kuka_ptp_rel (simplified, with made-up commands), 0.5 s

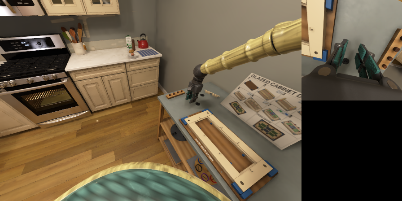R joints 131 12 28 96 -39 -49 -91, 776 -83 95, -1 0 -100, 75 66 -1, 33. Torso joints 624. Base. Camera 128 26 618, 69 23 -68, 32 -95 0

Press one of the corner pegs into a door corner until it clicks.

PTP_REL {A1 -8.49, A2 -6.66, A3 3.79, A4 -18.83, A5 3.39, A6 -8.14, A7 -3.53}
GRIP(29.6)
